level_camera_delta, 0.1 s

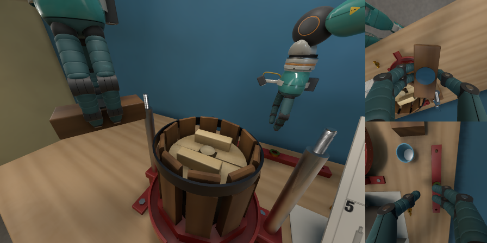R 285 188 345, -1 100 -1, 50 1 87, 23, tips 0 -20 145, 12 20 147, -12 19 147. L -116 71 179, -1 100 1, -54 -1 84, 37, tips 0 27 145, 12 -28 146, -12 -28 147. Base. Head 0 28. Camera 345, 0 47 88, 100 0 0

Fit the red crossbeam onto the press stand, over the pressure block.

R533539515501501500501t500500500i500500500m500500500 L546488491499481500485t500468485i500527490m500527490 B500500500
